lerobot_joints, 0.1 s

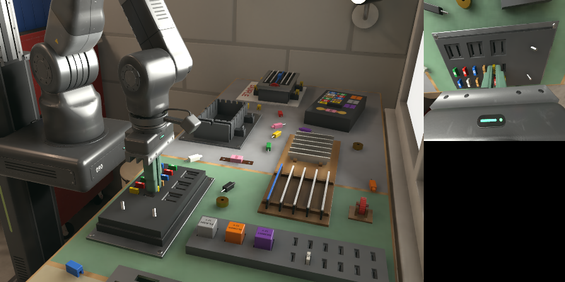R joints 19 34 114 0 32 -19, 371 -173 50, 0 0 -100, 0 -100 0, 6. Torso joints 419. Base. Camera 697 -773 466, -29 85 -43, 95 33 0
{"j1.pos": 18.6, "j2.pos": 33.8, "j3.pos": 113.8, "j4.pos": 0.4, "j5.pos": 32.2, "j6.pos": -18.7, "grip.pos": 5, "t1.pos": 419.4, "forward.pos": 0.0, "left.pos": 0.0, "turn_left.pos": 0.0}

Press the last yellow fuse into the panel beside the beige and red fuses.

{"j1.pos": 18.7, "j2.pos": 33.7, "j3.pos": 113.7, "j4.pos": 0.2, "j5.pos": 32.4, "j6.pos": -18.5, "grip.pos": 17, "t1.pos": 419.4, "forward.pos": -0.1, "left.pos": -0.1, "turn_left.pos": 0.0}
